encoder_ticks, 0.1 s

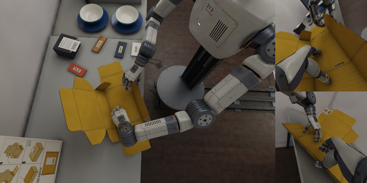R joints 9 24 -37 120 3 -60 42, 490 -54 846, 24 27 -93, 95 15 29, 41, tips 15 16 125, 21 72 125, 4 72 125, -13 73 122, -28 75 109. L joints 56 9 -46 39 80 -79 -86, 626 59 794, 0 -4 -100, 16 99 -4, 96, tips 16 14 123, 21 -104 125, 3 -105 125, -13 -107 122, -28 -104 102. Torso joints 710. Base. Camera 662 229 1728, -19 -26 -95, -83 55 1
2148,2322,1625,3412,2082,1367,2529,41,15,16,125,21,72,125,4,72,125,-13,73,122,-28,75,109,2683,2145,1525,2495,2962,1153,1070,96,16,14,123,21,-104,125,3,-105,125,-13,-107,122,-28,-104,102,710,0,0,2048

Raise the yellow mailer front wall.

2197,2292,1650,3323,2075,1402,2543,27,15,23,124,21,72,125,4,72,125,-13,73,122,-27,75,109,2686,2133,1521,2460,2959,1155,1052,96,15,11,123,21,-106,125,4,-106,126,-13,-106,122,-29,-105,102,709,0,0,2048
